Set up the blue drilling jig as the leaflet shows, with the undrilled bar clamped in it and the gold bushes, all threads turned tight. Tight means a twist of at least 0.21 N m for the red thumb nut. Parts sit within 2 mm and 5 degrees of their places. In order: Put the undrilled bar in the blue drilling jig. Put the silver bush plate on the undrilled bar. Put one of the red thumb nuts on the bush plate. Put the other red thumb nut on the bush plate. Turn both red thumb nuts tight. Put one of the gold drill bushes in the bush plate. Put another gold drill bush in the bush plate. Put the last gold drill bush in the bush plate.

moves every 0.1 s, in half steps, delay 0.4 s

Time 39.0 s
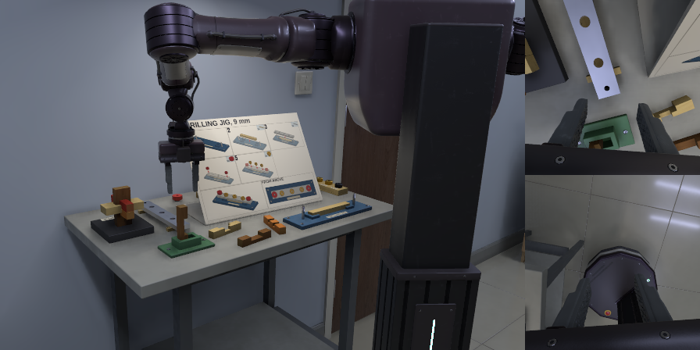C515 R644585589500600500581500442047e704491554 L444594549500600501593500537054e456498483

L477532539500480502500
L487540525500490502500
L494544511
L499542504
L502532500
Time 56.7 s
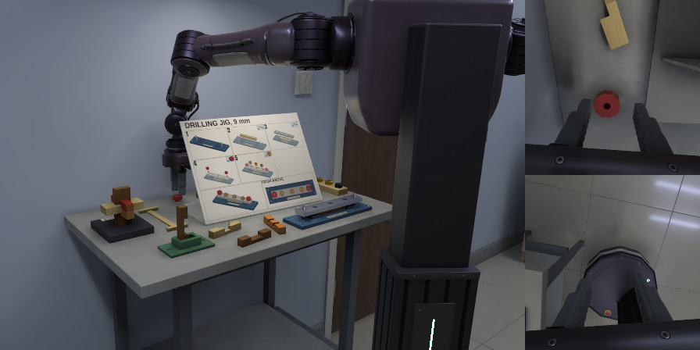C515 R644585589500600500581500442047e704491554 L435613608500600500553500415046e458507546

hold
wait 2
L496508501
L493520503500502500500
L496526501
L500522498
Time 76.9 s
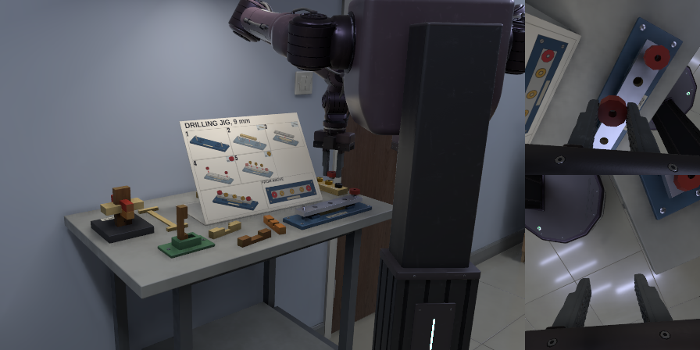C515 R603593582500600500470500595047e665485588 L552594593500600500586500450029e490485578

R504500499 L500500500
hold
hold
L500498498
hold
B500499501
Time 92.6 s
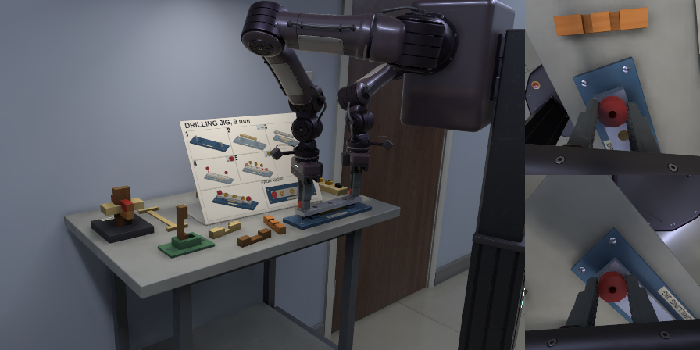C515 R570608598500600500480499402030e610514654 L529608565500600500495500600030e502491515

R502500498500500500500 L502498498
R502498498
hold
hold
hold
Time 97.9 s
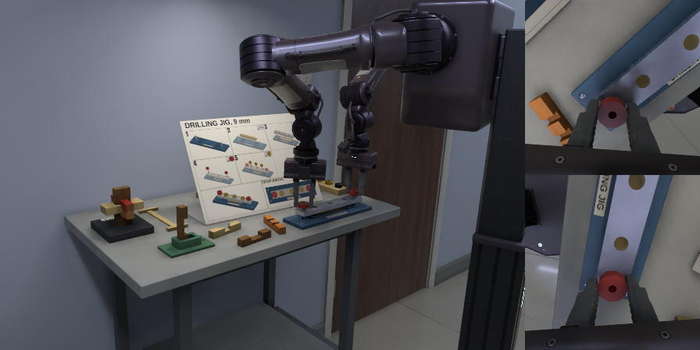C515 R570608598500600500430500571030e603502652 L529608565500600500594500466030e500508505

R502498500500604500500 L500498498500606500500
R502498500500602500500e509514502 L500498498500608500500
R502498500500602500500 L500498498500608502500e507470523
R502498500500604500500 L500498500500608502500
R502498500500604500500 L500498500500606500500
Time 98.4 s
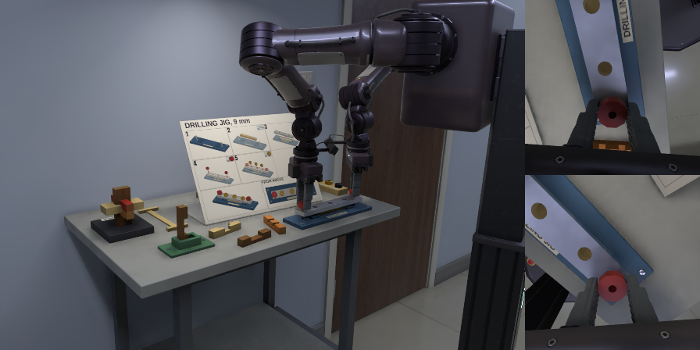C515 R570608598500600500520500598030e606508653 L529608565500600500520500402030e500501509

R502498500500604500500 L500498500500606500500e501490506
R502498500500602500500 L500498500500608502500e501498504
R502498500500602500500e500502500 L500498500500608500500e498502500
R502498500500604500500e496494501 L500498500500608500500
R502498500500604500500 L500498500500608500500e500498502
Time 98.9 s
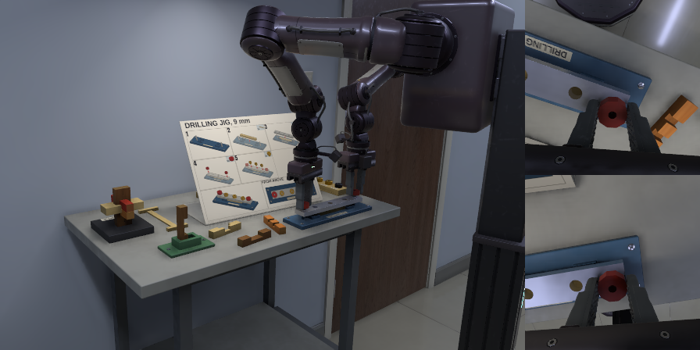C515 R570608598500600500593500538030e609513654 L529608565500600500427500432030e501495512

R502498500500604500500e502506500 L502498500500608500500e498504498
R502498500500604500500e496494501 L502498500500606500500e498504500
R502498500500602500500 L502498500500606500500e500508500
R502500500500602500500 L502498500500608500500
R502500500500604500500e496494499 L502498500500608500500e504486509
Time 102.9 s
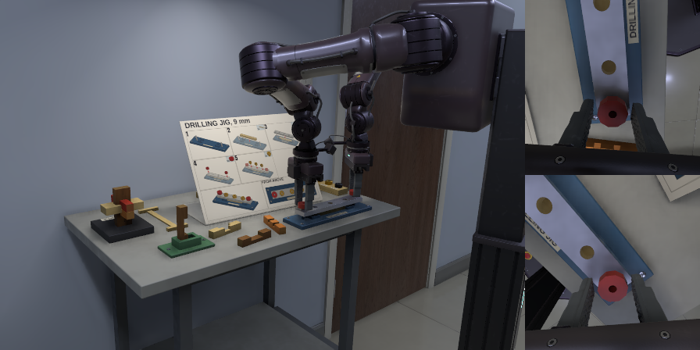C515 R570608598500600500474500597041e599496650 L529609565500600500563500422041e500512503

R502500500500418500500e502502502 L502498500500414500500e500500502
R502498500500438500500e507512505 L502500498500434500500e500488508
R502498500500466500500 L502500500500464500500
L502498500500488500500
hold
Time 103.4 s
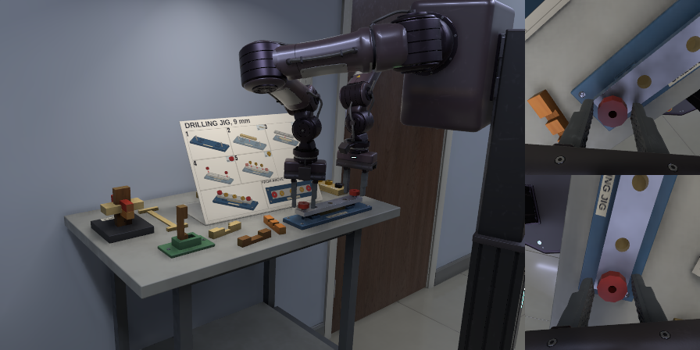C515 R570608598500600500407500538041e599496650 L529608565500600500600500506041e500512503

hold
hold
hold
R502500498500544500500 L502498500500546500500
R502500498500588500500 L502498500500592500500
R502500498500602500500 L502500500500606500500
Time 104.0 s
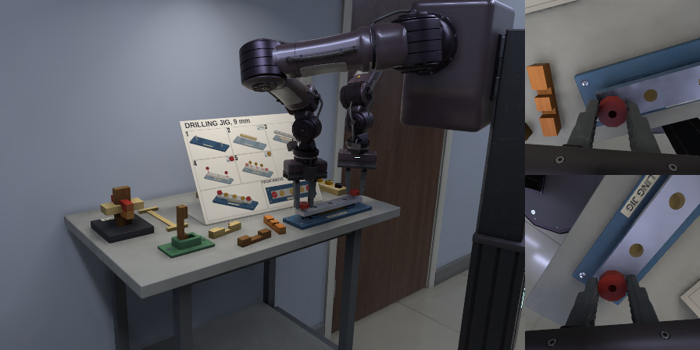C515 R570608598500600500401500517030e600497651 L529609565500600500596500529030e500511504

R502500498500604500500 L502500500500606500500e498474513
R502500498500604500500 L502500500500608500500
R500500498500604500500 L502500500500608500500
R500500500500604500500e509518502 L502500500500608500500e501472514
R500500500500604500500 L502500500500608500500
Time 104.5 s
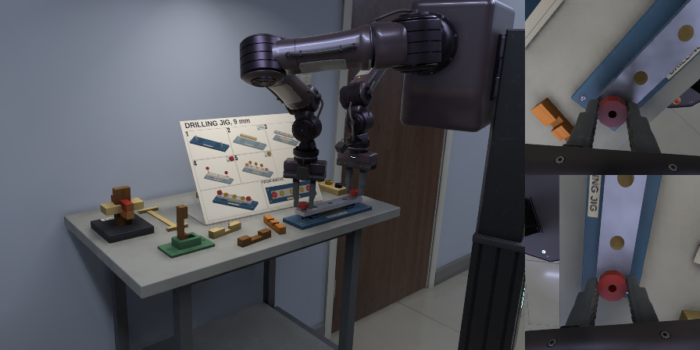C515 R570608598500600500437500578030e603502652 L529609565500600500590500457030e500507505

R500500500500604500500 L502500500500608500500
R500500500500604500500 L502500500500608500500e505472517
R500500500500604500500 L502500500500608500500
R500500500500602500500 L502500500500606500500
R500500500500604500500e506514501 L502500500500608500500e502490508
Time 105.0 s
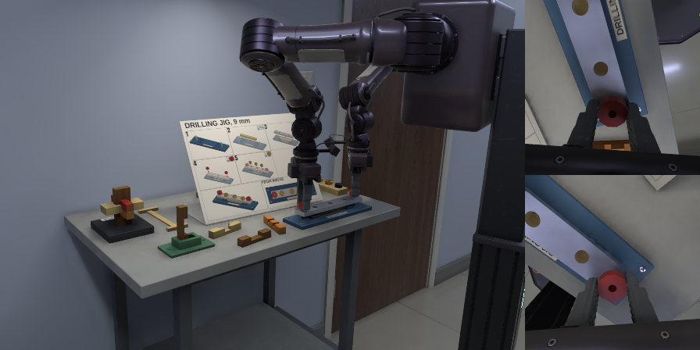C515 R570608598500600500530500595030e606508653 L529609565500600500509500400030e500500509

R500500500500604500500 L502500498500608500500
R502500500500604500500 L502500498500608500500e500500502
R502500500500604500500e500504498 L502500498500608500500
R502500502500602500500e498494500 L502500498500606500500e500506500
R502500502500602500500 L502500498500606500500
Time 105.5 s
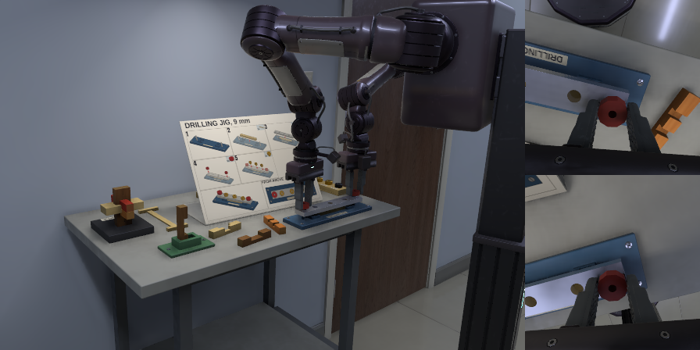C515 R570608598500600500596500528030e609512654 L529609565500600500420500440030e501494513

R502500502500604500500 L502500498500608500500e500504502
R502500500500604500500e498496500 L502500498500608500500e500502500
R502500500500604500500e496490501 L502500498500608500500e500506498
R502500500500604500500 L502500498500608500500e500504500
R502500500500604500500 L502500500500608500500e500504502
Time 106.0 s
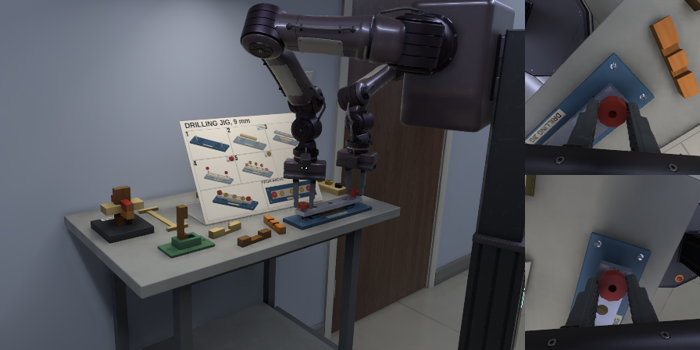C515 R570609598500600500576500435030e610514654 L529609565500600500407500537030e501494513

R502500500500604500511 L502500500500608500510
R504500499500604500500 L502500500500608500500
R504500499500596500500e506512499 L502500500500600500500
R504500499500560500500 L502500500500562500500
L500498498500522500500
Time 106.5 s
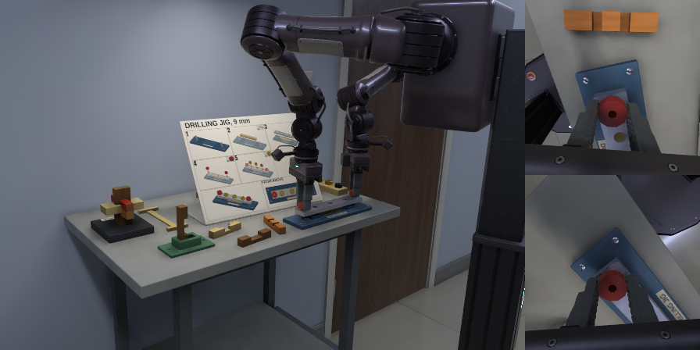C515 R570609598500600500488500401030e611516654 L529609565500600500484500599030e502494513

hold
hold
L502500498
hold
hold
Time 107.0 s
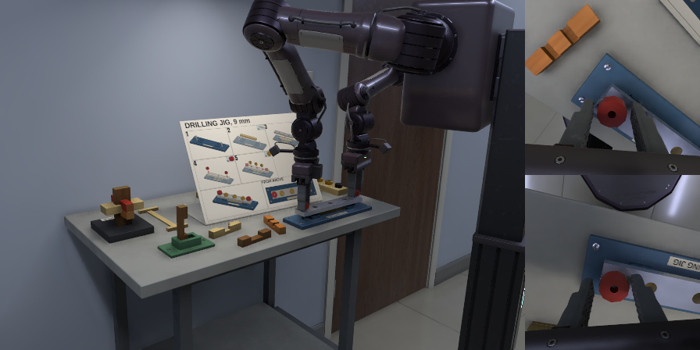C515 R570609598500600500445500416041e612518654 L529609565500600500532500595040e503490516

hold
R500498498500458500500 L502498500500456500500
R500498498500414500500 L502498498500410500500
R502500498500398500500e480464500 L502500498500394500500
R502500498500398500500e476454501 L500500498500394500500
R500498500500398500500 L500498498500394502500
R502498498500398500500 L502498500500394502500
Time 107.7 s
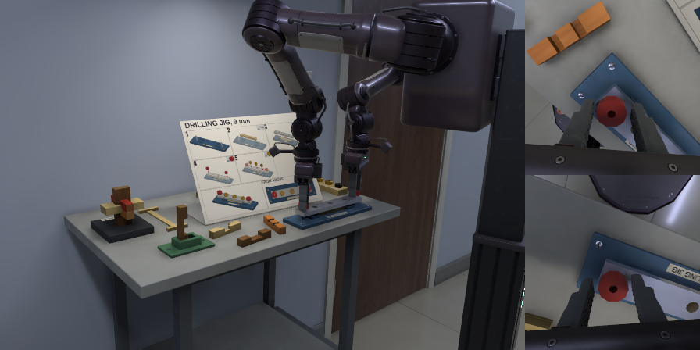C515 R570609598500600500474500403041e611517654 L529609565500600500498500600040e502493514

R504498499500398500500e489482498 L504498499500394500500
R502498500500398500500 L502498498500394500500
R502500498500398500500 L500500498500394500500
R502500498500398500500 L502500500500394500500
R502498498500398502500 L502498500500394502500
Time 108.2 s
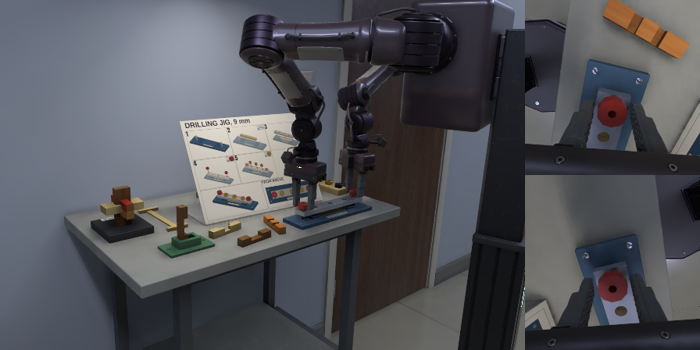C515 R570609598500600500565500424041e607509654 L529609565500600500414501552040e500501509

R502498500500398502500 L502498498500394502500e500520492
R502500500500398500500 L502500498500394500500
R502498500500398500500 L502498500500394500500
R502498498500398500500 L502498500500394500500
R502498498500398500500e482476491 L502500500500394500500e503518495
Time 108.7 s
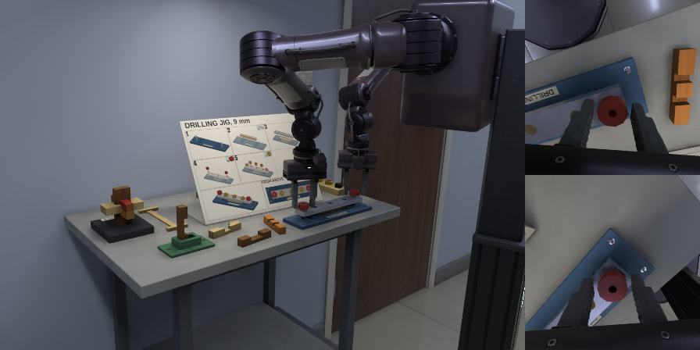C515 R570609598500600500599500511041e604504653 L529609565500600500411500455040e500508505

R500500498500398500500 L502500498500394500500e501498504
R500500500500398500500 L502498498500394502500
R502498500500398500500 L502498500500394500500e500502500
R504498499500398502500 L502498500500394500500e499492504
R502498498500398502500e502502502 L500498500500394500500
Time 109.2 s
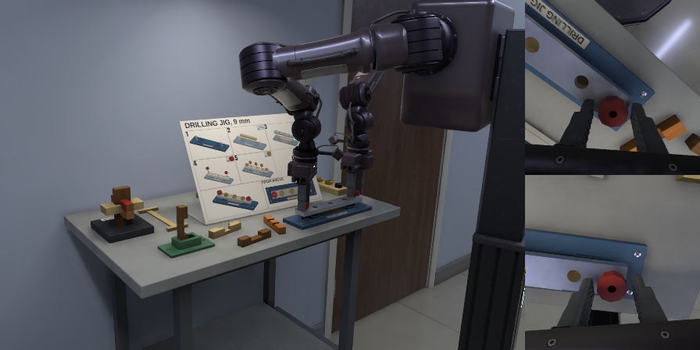C515 R570609598500600500546500589041e601499651 L529609565500600500491500400040e500512503

R502498498500398500500 L502498498500394500500e501498504
R502500500500398500500e500500500 L502500498500392500500e501498504
R500500500500398500500e505508503 L502498500500394500500e500502500
R502500500500398500500 L502498498500394500500e501500504
R502498500500406500500e505506503 L502498498500400500500
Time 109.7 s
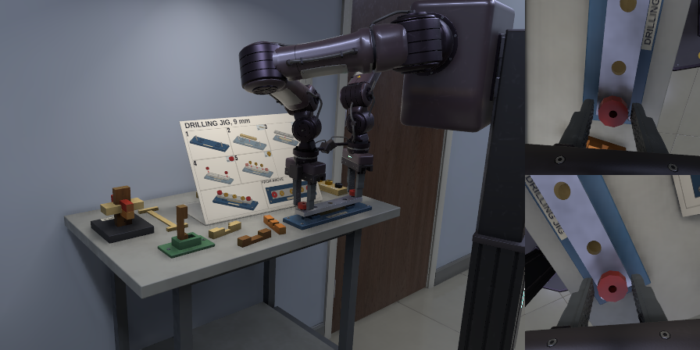C515 R570609598500600500453500588041e599496650 L529609565500600500579500439040e500512503

R502498498500442500500 L502500500500438500500
R502500500500480500500 L502500500
R500498500500496500500 L502498500500498500500
R502498498500500500484 L502498498500500500485
hold
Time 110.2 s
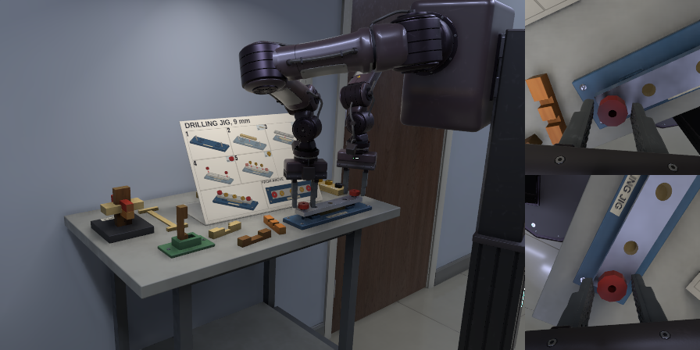C515 R570609598500600500403500525041e600497651 L529609565500600500598500522040e501513503

hold
hold
hold
hold
hold
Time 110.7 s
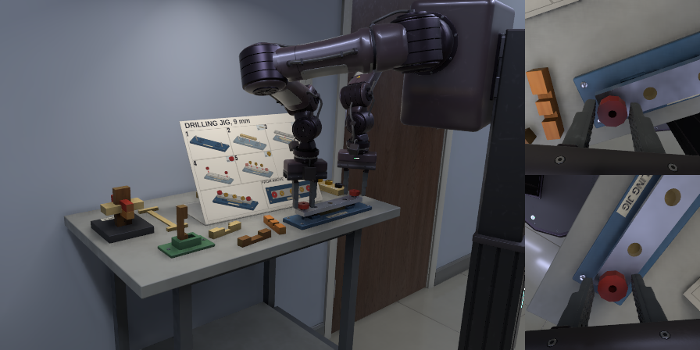C515 R570609598500600500403500523031e600497651 L529609565500600500597500523030e501513503

hold
L502498500500544500500
R502500500500508500500 L502498500500588500500e498480511
R502500500500544500500 L502498500500604500500
R502500500500584500500 L502498500500604500500
R502500500500604500500 L502498500500604500500e498472513
R502500500500606500500 L502498500500606500500
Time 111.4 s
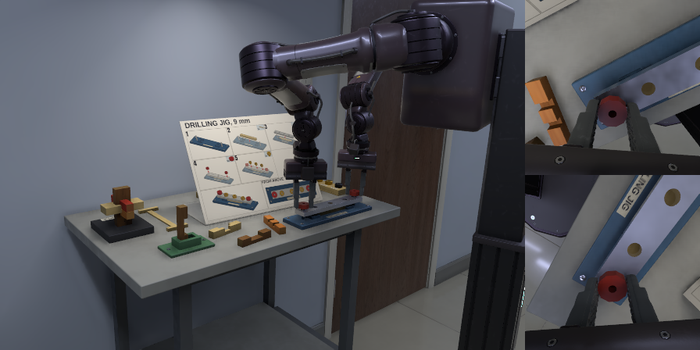C515 R570609598500600500403500525030e600497651 L529609565500600500600500491030e500511504

R502500500500606500500 L502498500500604500500
R502500500500606500500 L502498500500604500500
R502500500500606500500 L502498500500604500500e501474514
R502500500500606500500 L502500500500604500500
R502500500500606500500e508520500 L502500500500604500500
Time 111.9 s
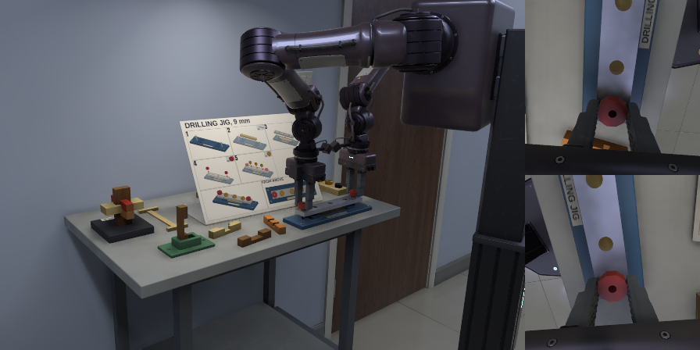C515 R570609598500600500461500592030e604503653 L529609565500600500547500411030e500505507

R502500500500606500500 L502500500500604500500
R502500500500606500500 L502500500500606500500e506468521
R502500500500606500500 L502500500500606500500e505476517
R502500500500606500500 L502500500500604500500e501492504
R502500500500606500500 L502500500500604500500e500500502
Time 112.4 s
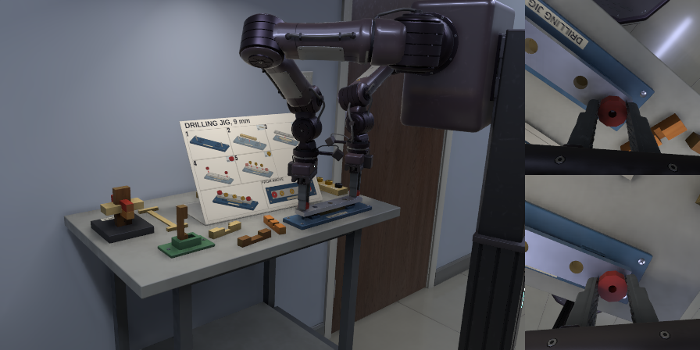C515 R570609598500600500557500582030e607510654 L529609565500600500451500413030e501498510

R502500500500606500500 L502500500500604500500e500506500
R502500500500606500500e498498500 L502500500500604500500
R502500500500606500500e496490501 L502500500500602500500e500502500
R502500500500600500500 L502500500500594500500
R502500500500582500500 L502500500500578500500e500498502
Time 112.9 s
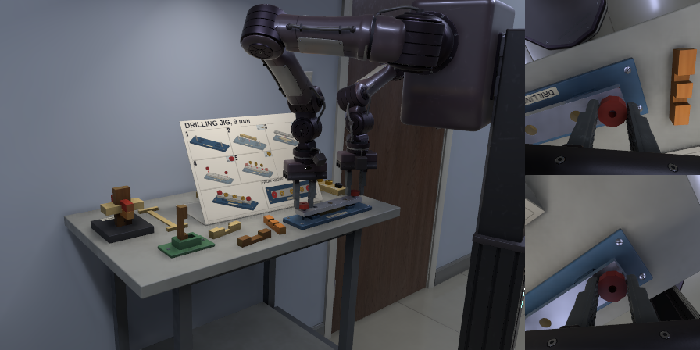C515 R570609598500600500600500496030e610515654 L529609565500600500400500493030e501495512

R502500500500564500500e498496500 L502500500500562500500e501508496
R502500500500554500500e492486500 L502498500500554500500
R502500500500552500500 L502498500500552500500
R502500500500552500500 L502498500500552500500e500510498
R502500500500554500500e502504500 L502498500500552500500
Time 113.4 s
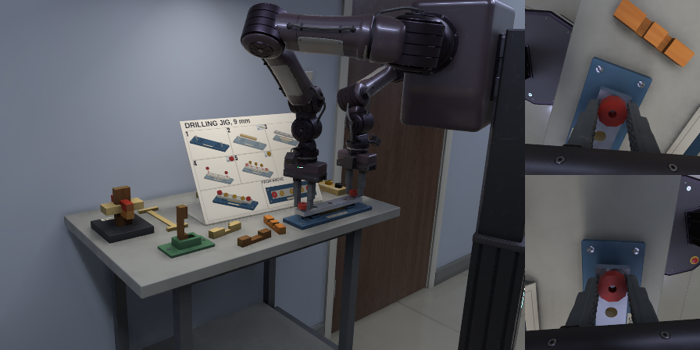C515 R570609598500600500564500423030e610514654 L529609565500600500426500567030e501495513

R502500500500554500500 L502498500500552500500e500502502
R502500500500554500500 L502498500500552500500
R502500500500554500500 L502498500500554500500
R502500500500556500500 L502498498500556500500
R502500500500556500500 L500498498500556500500
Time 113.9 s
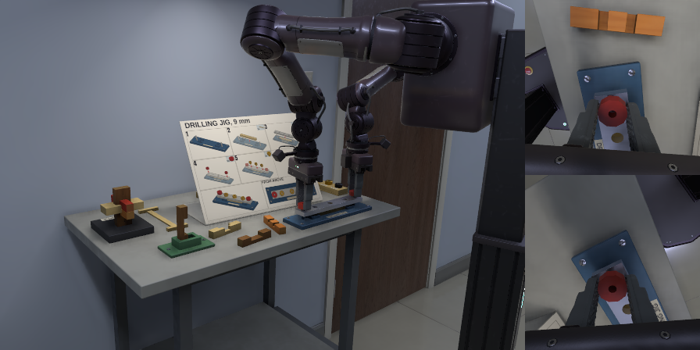C515 R570609598500600500519500402030e610514654 L529609565500600500466500594030e501495513

R500500500500552500500 L500498498500552500500
R500500500500534500500 L502498500500532500500
R500500500500514500504 L502498500500512500500
hold
hold
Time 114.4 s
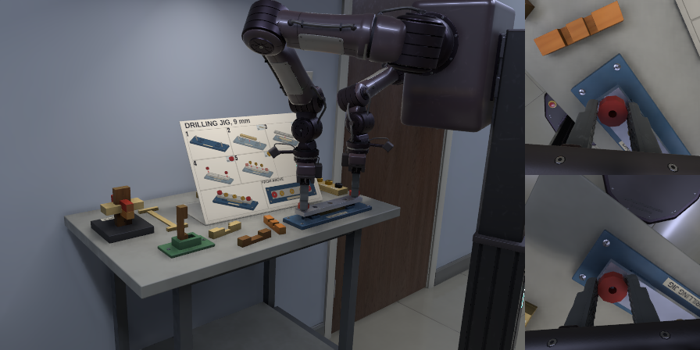C515 R570609598500600499472500404031e612517654 L529609565500600500514500599032e502492515

hold
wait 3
R502500500500502502511 L502500500500502500511
hold
hold
R502498498
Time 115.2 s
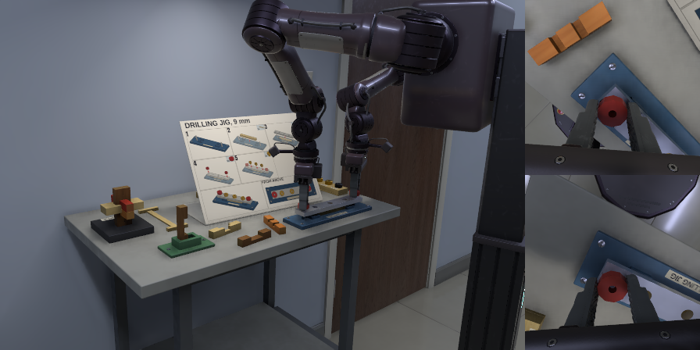C515 R570609598500600499466500406031e612518654 L529609565500600500518500598031e502491515

hold
L502498498
R502488498e490480500 L501486496
R502468498e484460501 L501466496
R501454506502500500495e489448506 L499456494
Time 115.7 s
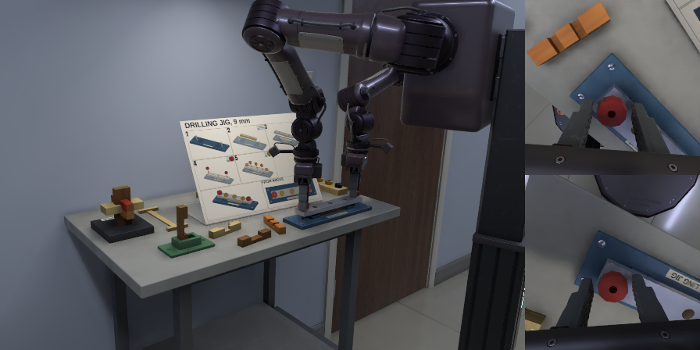C515 R570609598500600499465499406042e612518654 L529609565500600500519500598042e502491515

R502448520e504442511 L494454491500498500500
R504460544500504500500e532450516 L493464485500492500500
R506482572500506498500 L491476483500484500500
R504498593500508500500 L486486478500476500500
R499502602500510500500 L477494468500468500500
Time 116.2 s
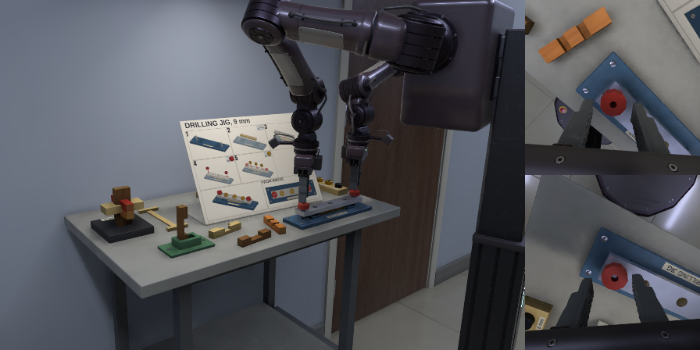C515 R570600600500600500465500406042e611507655 L528600564500600500519500598042e502486511

R491502602500510500500 L472496459500464500500
R480502598500508500500 L469496455500462500500
R472500595500508500500 L470498453500462500500
R465500594502508500500e490490502 L471498455500462500500e494518438
R459500594502508500500 L469496457500464500500e498522439
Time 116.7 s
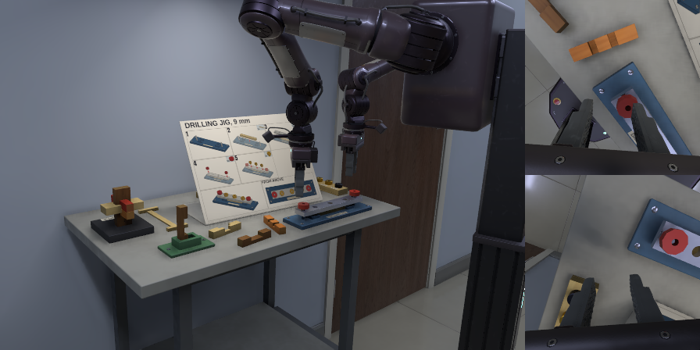C515 R570599625500600500458500409037e628502660 L523597557500600500494500600042e500484501

R452500591502508500500 L469498455500464500500e502526436
R447500584500510500500 L471498455500462500500e504526438
R440500579500510502500 L471496455500462500500
R433504574502508502500 L471496457500464500500
R427506567502508500500 L471498457498464500500
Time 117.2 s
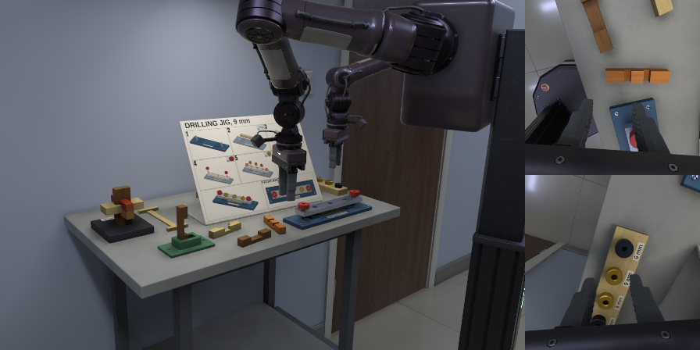C515 R559599651501600500451500413037e626501660 L515596545500600500459500591042e500489483

R431510556500508500500 L469498457498462500500
R445524543500506502500 L469498457500462502500e515518450
R467534527502504502500 L473496456500464502500e517522450
R488538511 L475496456500466500500
R500528502 L479496463500470500500
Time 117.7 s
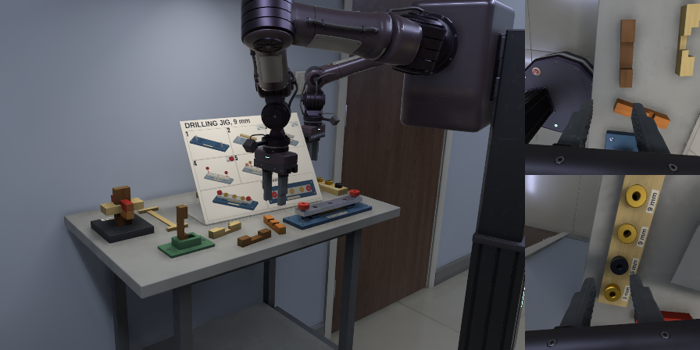C515 R540601671501600499444499417037e606504654 L506596533501600500430501571042e503491468

R504514501 L485498474500478500500
L491498487500488500500
L497498494
hold
R504498497
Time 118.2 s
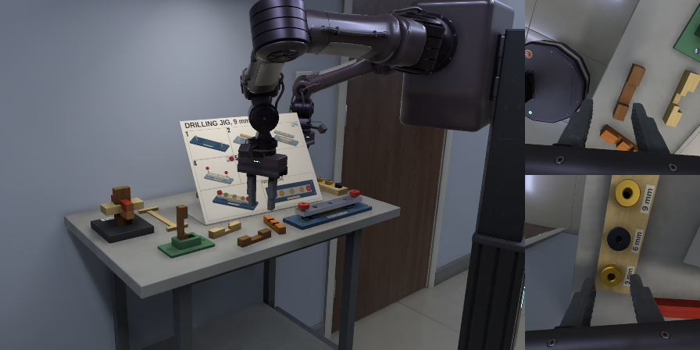C515 R535609675500600500443500418037e598509649 L499595523500600500412500548042e508495456

hold
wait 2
R506498497 L504498501
hold
R504498499
L502498500500498500500
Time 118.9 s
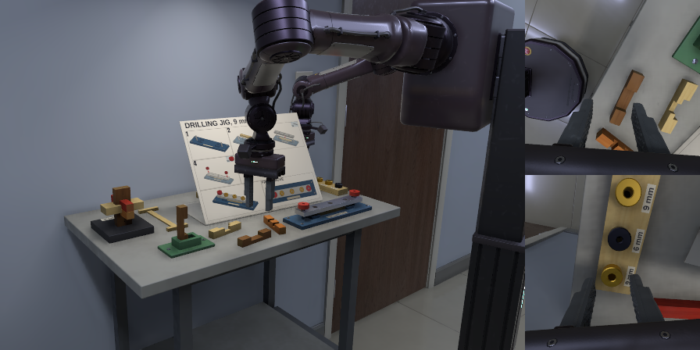C515 R535609675500600500443500418037e598509649 L499595522500600500411500546042e508495456

hold
R504500497
R504510497
R504522499
R504524499
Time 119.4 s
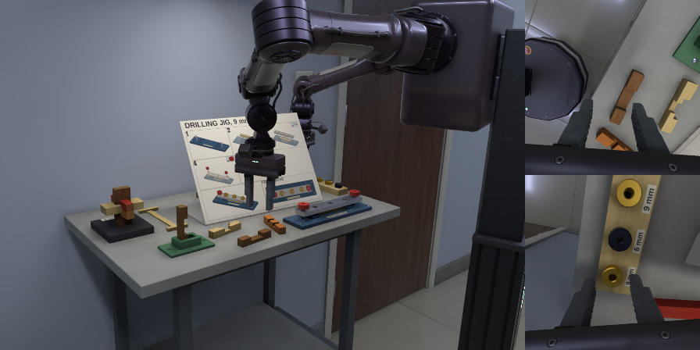C515 R535609675500600500443500418037e599509649 L499595523500600500411500545042e508495456

R504520499
R504512499
hold
R504498497
R504498497500500500463
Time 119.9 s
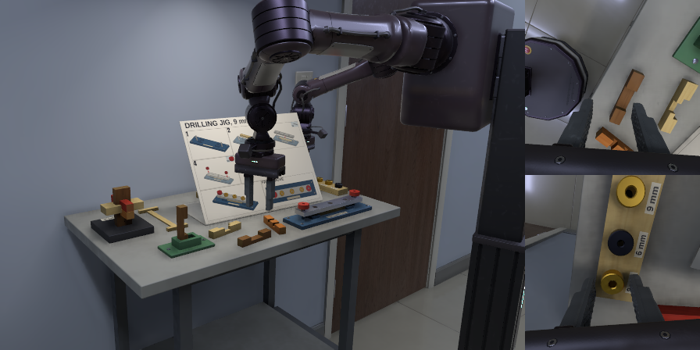C515 R535614675500600500443500418037e597512648 L499595523501600500411500545042e508495456

hold
hold
hold
hold
hold
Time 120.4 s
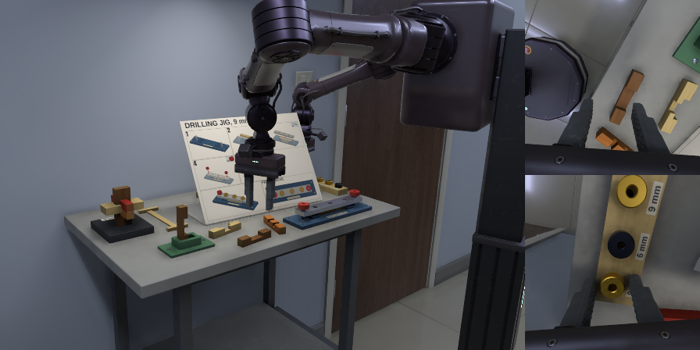C515 R535615675500600500443500418036e597512647 L499595523501600500411500545042e508495456

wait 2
R504478499
R504456497e505474507
R507434495e513460514
R511424484500498500500e521454516
R521424463500486500500
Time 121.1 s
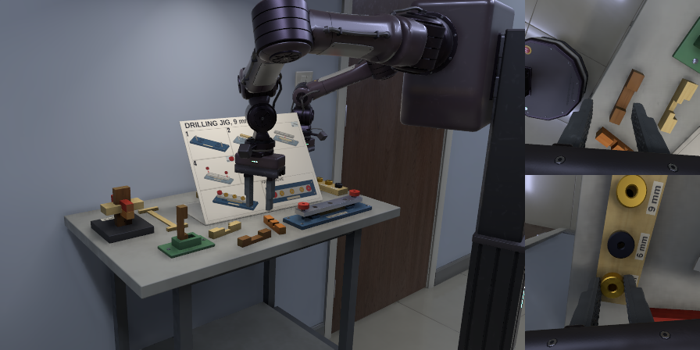C515 R535613675500600500443500418024e598512648 L499595523501600500411500545042e508495456

R531432441500474500500
R535436428500468500500e544456518
R536438422500468498500e535454512
R535446416498468498500e523450504
R530454411498466498500e518452501
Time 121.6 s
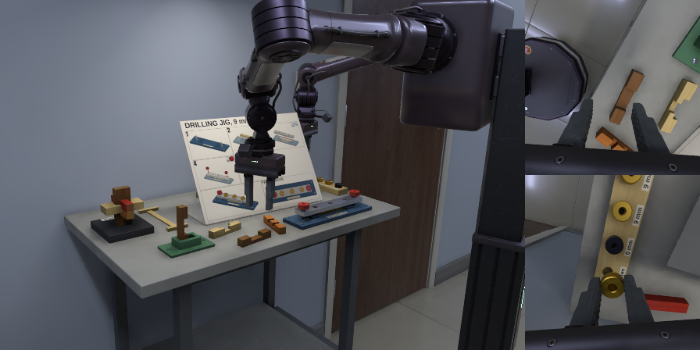C515 R539595667499600500451500413024e608499655 L499595523501600500411500545042e508495456

R524464406498466498500e506468497
R519474400500466500500e488478492
R513484398500468500500e475470487
R506492397500468500500e464472483
R504498395498468498500e455486480
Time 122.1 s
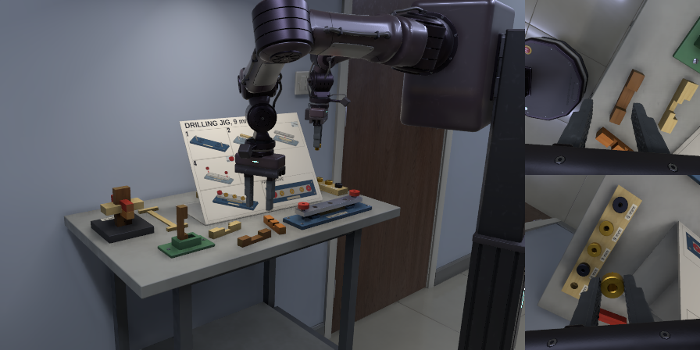C515 R547581644500600500481500402024e616487657 L499595523501600500411500545042e508495456

R503500398498468498500
R499504398498468500500
R495512399500468500500
R489522400500466500500
R483530403498466500500e426512453
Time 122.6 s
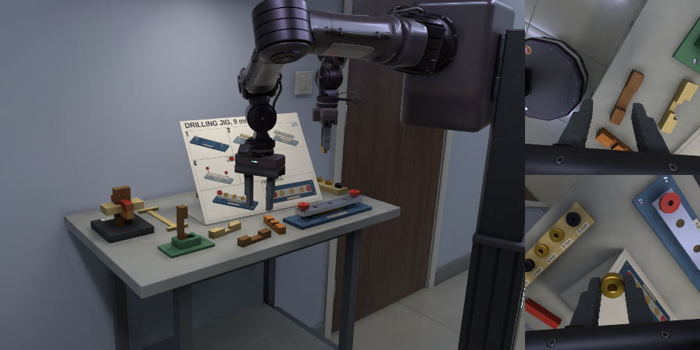C515 R549579616500600500512500401024e607482652 L499595523501600500411500545042e508495456

R476538409498468502500
R471546416500468502500
R471548424500470500500
R472546430498472500500
R479534445498478502500
